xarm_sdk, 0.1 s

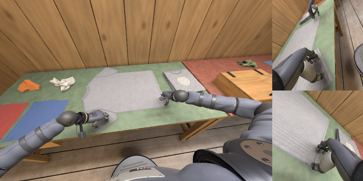R 492 -321 832, 0 0 -100, 100 -7 0, 45, tips 15 17 124, 21 77 125, 4 78 125, -12 78 122, -27 80 109. L 409 155 832, 0 0 -100, -47 88 0, 45, tips 15 -17 124, 21 -77 125, 4 -77 125, -12 -78 122, -27 -80 109. Base. Head -12 48. Camera 127 -16 1427, 65 -14 -74, -21 -98 0
right.set_servo_cartesian([491.6, -320.7, 831.8, -179.8, 0.0, 86.1])
right.set_gripper_position(402)
right.move_thumb(15.2, 16.9, 124.1)
right.move_index(21.0, 77.0, 125.4)
right.move_middle(4.1, 77.5, 125.1)
right.move_ring(-12.4, 77.8, 121.8)
right.move_little(-27.2, 80.2, 109.2)
left.set_servo_cartesian([408.6, 155.1, 832.1, 179.8, -0.2, -151.8])
left.set_gripper_position(399)
left.move_thumb(15.3, -16.9, 124.1)
left.move_index(21.0, -77.0, 125.4)
left.move_middle(4.1, -77.0, 125.1)
left.move_ring(-12.4, -77.7, 121.7)
left.move_little(-27.2, -80.2, 109.2)
base.move(0.0, 0.0, 0.0)
head.move(-11.9, 48.0)

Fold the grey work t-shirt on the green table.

right.set_servo_cartesian([491.6, -321.2, 829.6, -180.0, 0.0, 86.1])
right.set_gripper_position(403)
right.move_thumb(15.3, 16.6, 124.1)
right.move_index(20.9, 77.2, 125.4)
right.move_middle(4.1, 77.7, 125.2)
right.move_ring(-12.4, 77.7, 121.7)
right.move_little(-27.1, 80.4, 109.3)
left.set_servo_cartesian([408.7, 154.6, 829.6, 179.8, -0.2, -151.7])
left.set_gripper_position(400)
left.move_thumb(15.4, -16.6, 124.1)
left.move_index(20.9, -77.2, 125.4)
left.move_middle(4.1, -77.1, 125.2)
left.move_ring(-12.5, -77.5, 121.7)
left.move_little(-27.1, -80.4, 109.3)
